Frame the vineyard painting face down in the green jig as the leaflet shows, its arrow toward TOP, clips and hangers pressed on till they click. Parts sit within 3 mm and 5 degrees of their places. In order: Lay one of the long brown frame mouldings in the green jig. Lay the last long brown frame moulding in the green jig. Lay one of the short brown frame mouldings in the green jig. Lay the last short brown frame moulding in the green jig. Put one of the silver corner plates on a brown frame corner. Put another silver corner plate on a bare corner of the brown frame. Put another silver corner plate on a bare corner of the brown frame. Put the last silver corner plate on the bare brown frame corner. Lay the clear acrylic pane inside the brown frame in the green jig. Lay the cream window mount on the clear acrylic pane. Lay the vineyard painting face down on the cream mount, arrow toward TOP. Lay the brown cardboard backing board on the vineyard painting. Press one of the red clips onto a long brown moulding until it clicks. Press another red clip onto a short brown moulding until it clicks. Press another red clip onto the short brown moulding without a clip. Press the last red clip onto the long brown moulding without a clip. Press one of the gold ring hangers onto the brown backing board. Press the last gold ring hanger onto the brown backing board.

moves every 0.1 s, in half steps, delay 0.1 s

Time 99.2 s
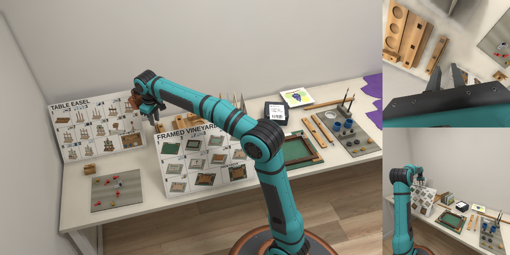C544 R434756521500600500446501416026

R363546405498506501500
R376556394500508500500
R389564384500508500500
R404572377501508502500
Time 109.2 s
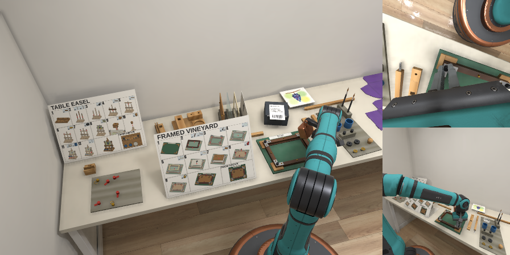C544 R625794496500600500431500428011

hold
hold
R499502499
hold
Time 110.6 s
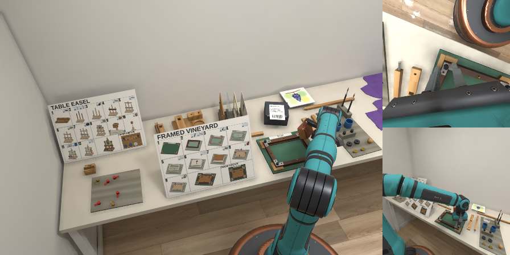C544 R625794496500600500432500427028

R396432568500524503500
R375446582500528503500
R362456588499530504500
R357460591499530504500
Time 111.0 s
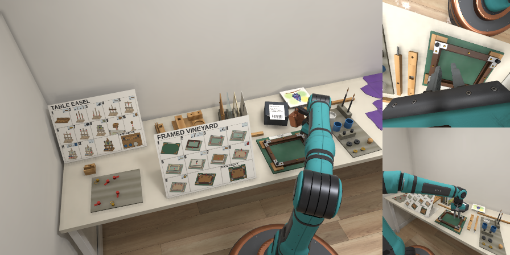C544 R611782505499600500424499435024

R356460591499532504500
R356460591499532504500
R356460592499532504500
R357462592500532504500
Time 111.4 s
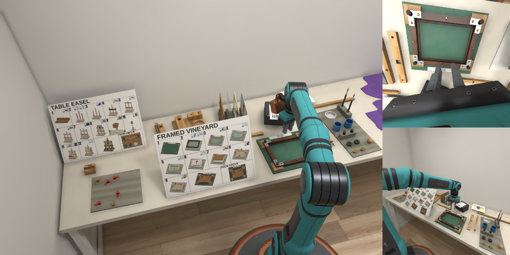C544 R589776520498600499414498449024

R357462594500532504500
R357464594499532506500
R357464595499532506500
R359466596498532506500
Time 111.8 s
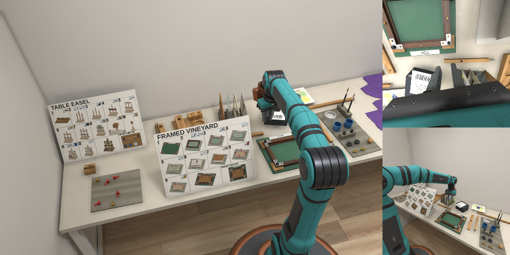C544 R567770535497600499406496465024

R360466599499532504500
R362468598499532504500
R366470598501532504500
R385482582501528504500
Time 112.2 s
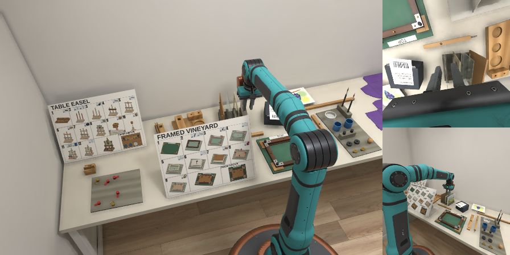C544 R546765550495600499402494481024

R415504560501520504500
R448518535
R475518516
hold
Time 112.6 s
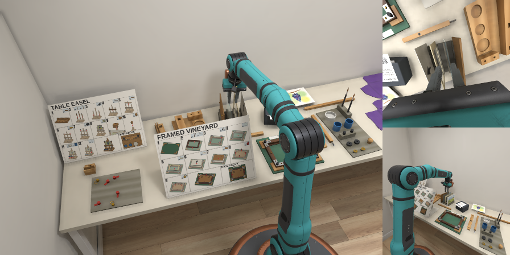C544 R531764561493600499400493493024

hold
hold
hold
R498518498500502492500
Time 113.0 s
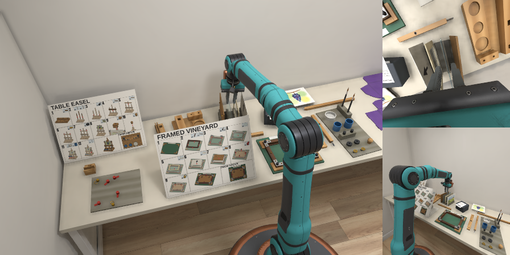C544 R529766562492600500400492494024

R496538498503502484500
R494554498
R496556498
R500538498500500496500
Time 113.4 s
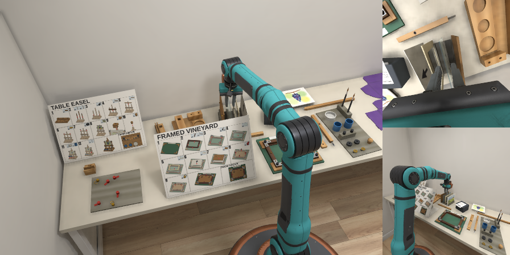C544 R528772562499600501400499495024

hold
hold
hold
R500498498500500500476
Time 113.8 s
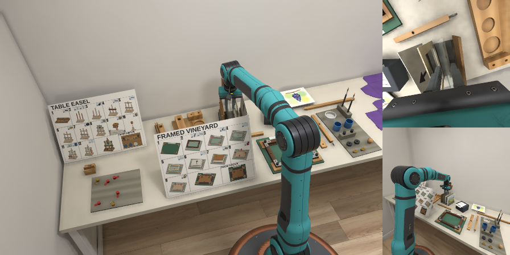C544 R528776562500600501400500495024

hold
hold
R502498498
hold
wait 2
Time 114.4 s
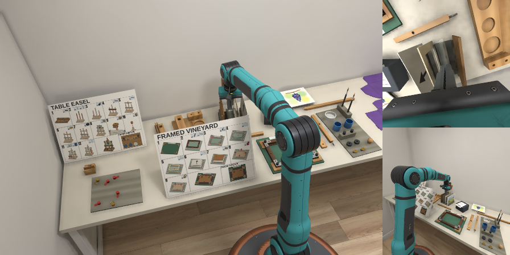C544 R528776562500600500400500495002

hold
hold
R502498498
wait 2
R502476498
R500448498
R500404498
R500366498
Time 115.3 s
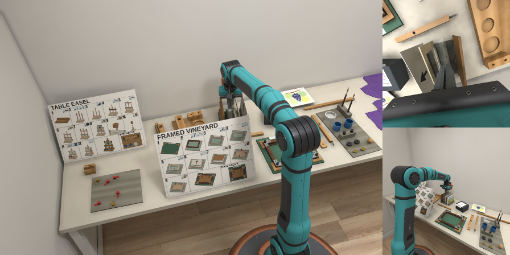C544 R528773562500600500400500495002

R502342498
R504334492500498502500
R516360465498482506500
R531400431493462512500
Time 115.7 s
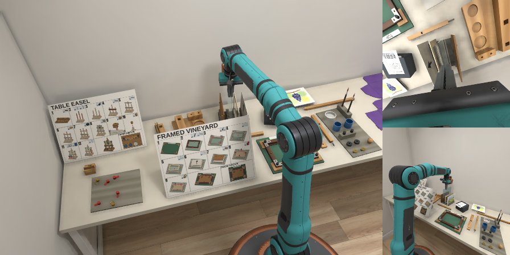C544 R528755562500600501400500495002

R557460400489438517500
R579510381483422522500
R599546378479412522500
R615560382476408522500
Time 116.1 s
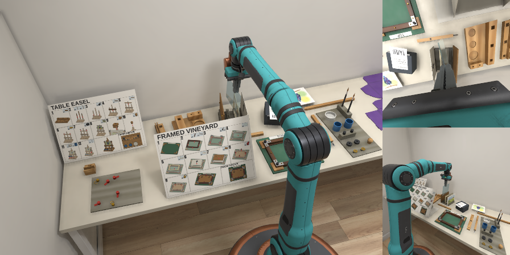C544 R535741549493600495405491469002

R628564392471406520500
R638562400469406519500
R648560412467406515500
R655558419466406513500
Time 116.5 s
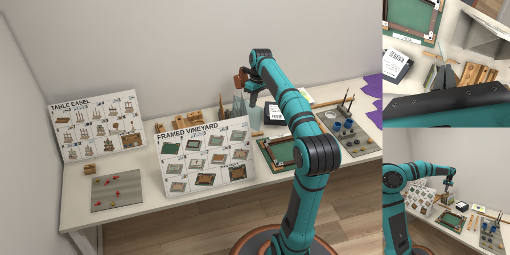C544 R554751532489596476433475430002

R662556426465404510500
R665554434464406509500
R665554438466408507500
R657552443467412506500
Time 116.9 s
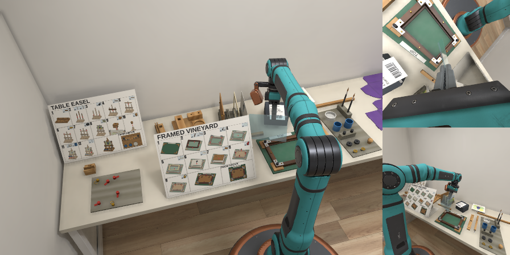C544 R578760520499590456478457412002

R623552456474432503500
R582550470482452502500
R544536485
hold
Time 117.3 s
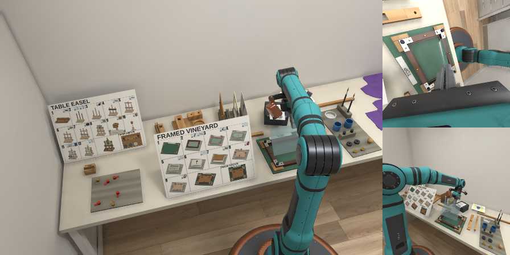C544 R599768513516583447514445418002

R507506497498496500500
hold
hold
hold
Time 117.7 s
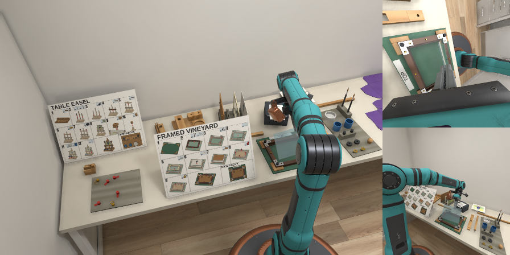C544 R601771512519582446518443420002

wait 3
R498498498
hold
hold
R498506498
R498516498
R500522498
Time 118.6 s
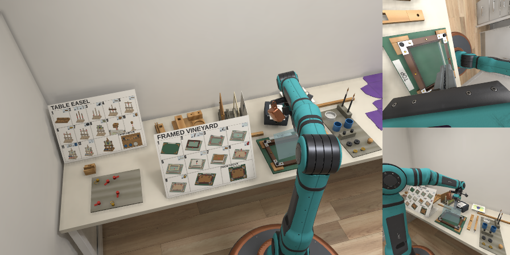C544 R601772512519582446518443420002

R498524498
R497516497
R493512494500502502500
R500514492498506508500
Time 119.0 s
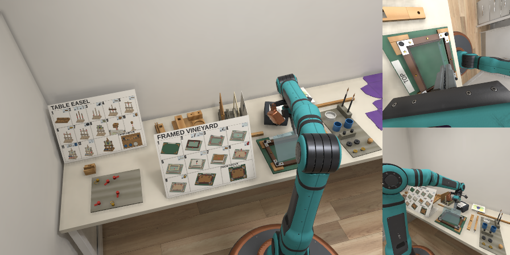C544 R601775512519582445518443420002

R510520490497508512500
R515518489497508512500
R513512489
R509506490
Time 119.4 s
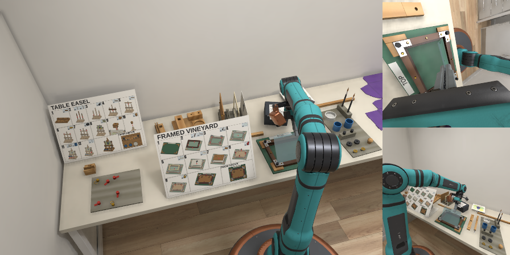C544 R602778511513582444518443420002

R504504493
hold
hold
R500500498500500500524
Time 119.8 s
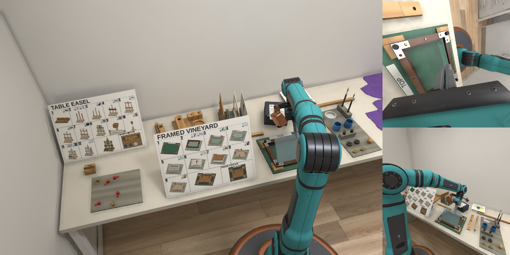C544 R603779510512582444518442420002

hold
hold
R498498498
R498498500
R495504511
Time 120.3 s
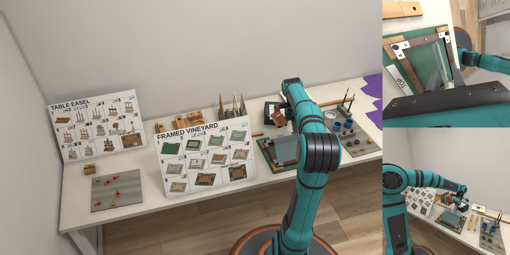C544 R603779510512582444518442420026

R492512527502500500500
R491528539506500501500
R490542543510500502500
R491556539514500503500
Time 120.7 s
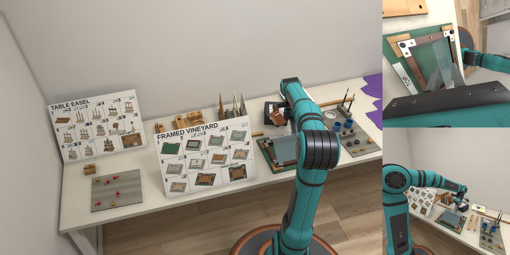C544 R602782514511583445518444419026

R493562531516500504500
R493562523516500504500
R494554517514500503500
R495536513510500502500
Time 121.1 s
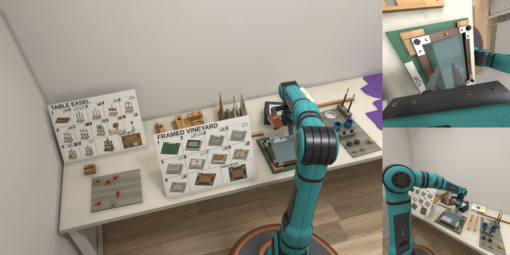C544 R601792519510587451519450416026

R497518514
R496504516504500501500
R496498516
hold
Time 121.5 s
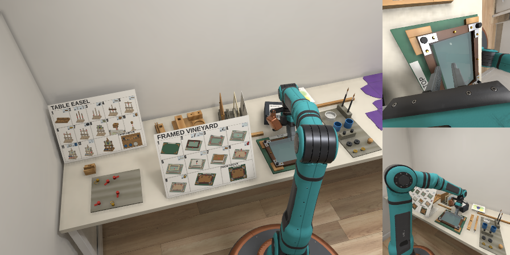C544 R601795522509588454519453414026

hold
hold
hold
R498478502
R492456506500504500503
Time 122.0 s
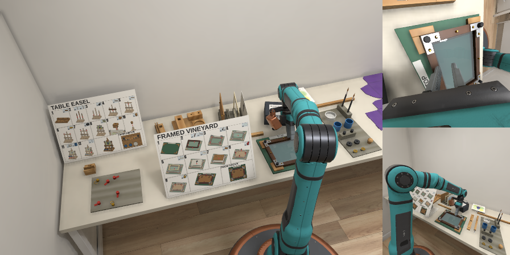C544 R600795523509588454519453414026

R470430522507520497500
R443416536511542496495
R412418552518564493500
R393428561521578493500
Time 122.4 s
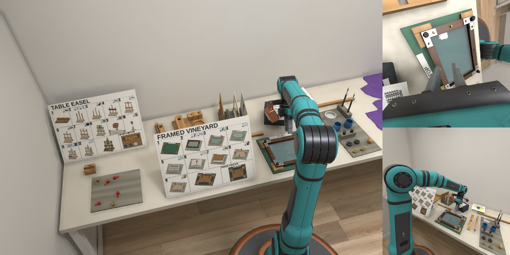C544 R597787526506589456512455411028

R383438568522588491500
R379444569523592490500
R380448571524594489500
R380450570523594488500
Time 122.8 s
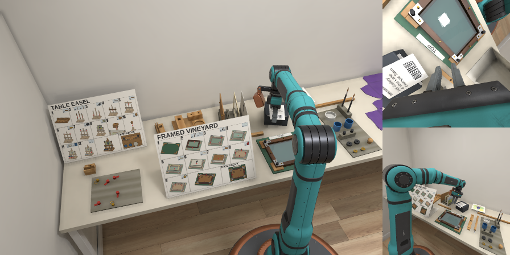C544 R578776537493595468464468413024

R381452571524594486500
R381454571522594486500
R384456571521592485500
R386458569519592482500
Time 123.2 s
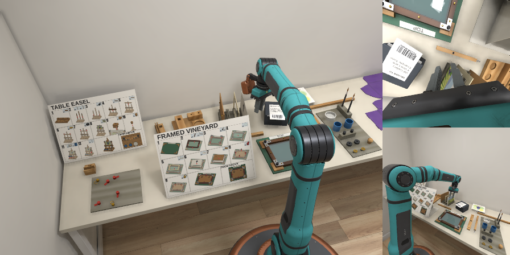C544 R560768549489598485423482439024

R390462567518590481500
R396470563515586481500
R418492546510566485500
R445512529507546489500
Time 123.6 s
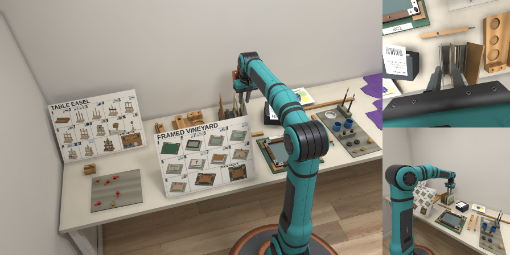C544 R543763559496600497402495481024

R471520516
hold
hold
hold
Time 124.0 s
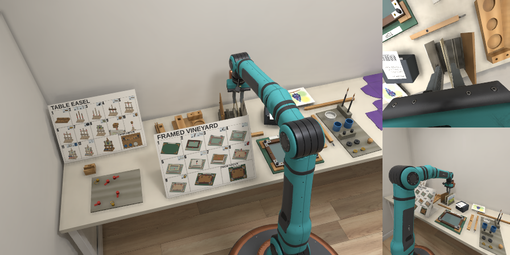C544 R538766562499600500400499495024

hold
R500518498
R500536498502500500500
R500554498
R502554498502500498500
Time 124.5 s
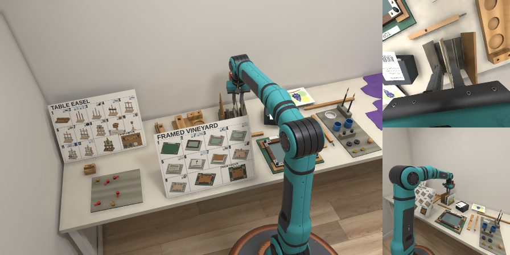C544 R538769562499600500400499495024

R502540498
hold
hold
R500500496
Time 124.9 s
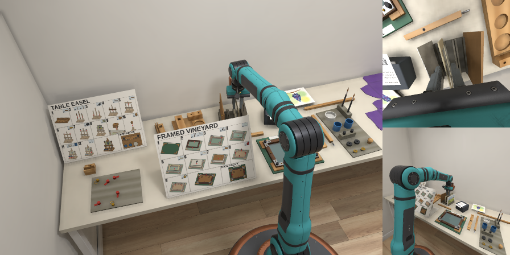C544 R538775562500600501400500495024

R500498498500500500476
R500498498
hold
hold
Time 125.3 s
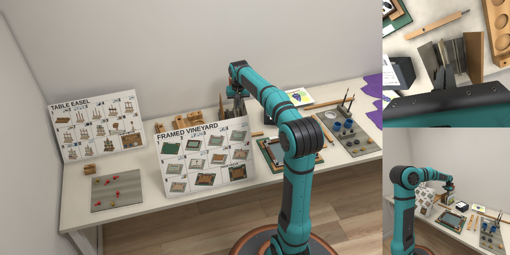C544 R538776562500600501400500495002

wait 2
R500476498
R500448498
R500404498
R502370498
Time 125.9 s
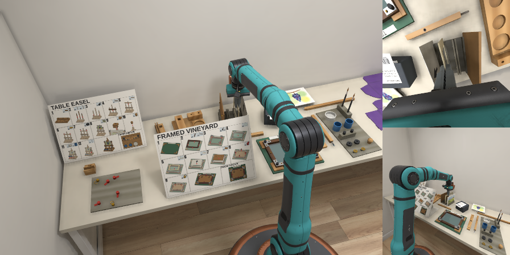C544 R538772562500600501400500495002

R502344498
R502336492500498502500
R510360464498482506500
R523396431493462512500
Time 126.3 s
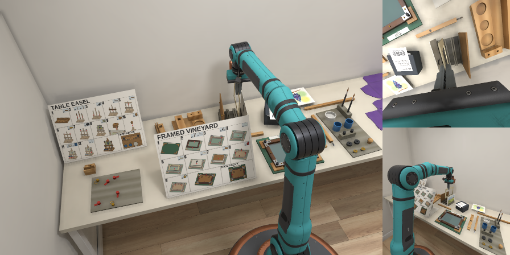C544 R538749562499600501400500495002

R543458399489438517500
R563510381483422522500
R581546378479412524500
R595560382474408523500
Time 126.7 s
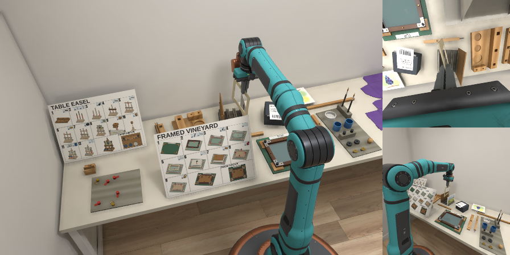C544 R544742547492599493407490464002

R608562391471406520500
R619562400469406516500
R627558410467404515500
R636558417467404512500
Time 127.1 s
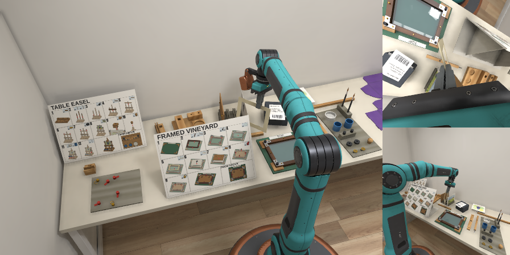C544 R561752531489596473438473426002

R641556425466406511500
R647554432464406509500
R647554437464408508500
R640554443467412507500
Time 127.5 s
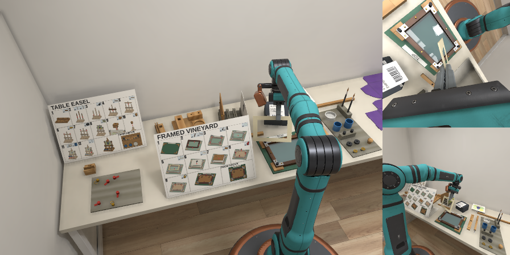C544 R583761519502589455483455412002

R611554455474430505500
R576550470482452502500
R542536484
R519520493494488499500
